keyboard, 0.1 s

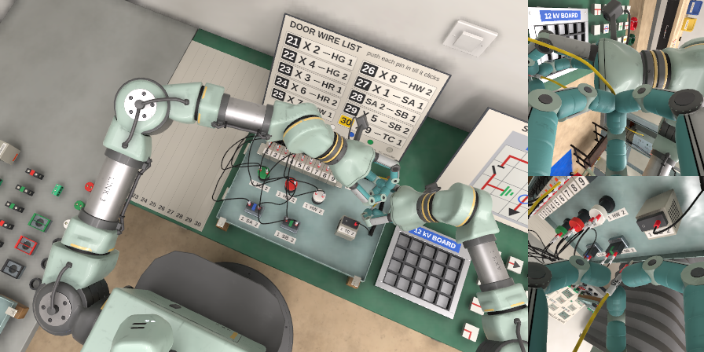R 239 992 199, -57 81 15, 1 19 -98, 12, tips 0 -14 133, 12 7 132, -12 7 132. L 249 858 214, 78 53 -34, 63 -69 35, 0, tips 0 6 134, 6 -4 134, -6 -3 134. Base. Camera 1196, 0 96 27, 100 0 0

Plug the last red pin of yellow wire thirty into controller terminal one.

R> x8 thumb 0 1 0 index -1 -1 0 middle 1 -1 0
